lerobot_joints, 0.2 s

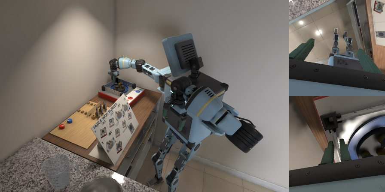R joints 89 92 -96 38 -76 79 96, 183 -852 987, 1 0 -100, -49 87 -1, 15. L joints 133 41 -84 112 125 -105 78, 326 166 1287, 0 0 -100, 0 -100 0, 110. Torso joints 507. Base. Camera 834 578 1825, -51 -67 -54, -83 55 10
{"right_j1.pos": 89.1, "right_j2.pos": 92.1, "right_j3.pos": -96.2, "right_j4.pos": 38.3, "right_j5.pos": -75.7, "right_j6.pos": 79.3, "right_j7.pos": 95.6, "right_grip.pos": 14, "left_j1.pos": 133.4, "left_j2.pos": 40.8, "left_j3.pos": -83.8, "left_j4.pos": 112.4, "left_j5.pos": 124.9, "left_j6.pos": -104.6, "left_j7.pos": 77.6, "left_grip.pos": 100, "t1.pos": 506.8, "forward.pos": 0.0, "left.pos": 0.0, "turn_left.pos": 0.0}

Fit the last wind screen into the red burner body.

{"right_j1.pos": 91.0, "right_j2.pos": 93.2, "right_j3.pos": -92.6, "right_j4.pos": 39.5, "right_j5.pos": -79.7, "right_j6.pos": 82.3, "right_j7.pos": 96.2, "right_grip.pos": 14, "left_j1.pos": 133.4, "left_j2.pos": 40.9, "left_j3.pos": -83.8, "left_j4.pos": 112.5, "left_j5.pos": 124.9, "left_j6.pos": -104.6, "left_j7.pos": 77.6, "left_grip.pos": 100, "t1.pos": 506.8, "forward.pos": 0.1, "left.pos": 0.1, "turn_left.pos": 0.0}
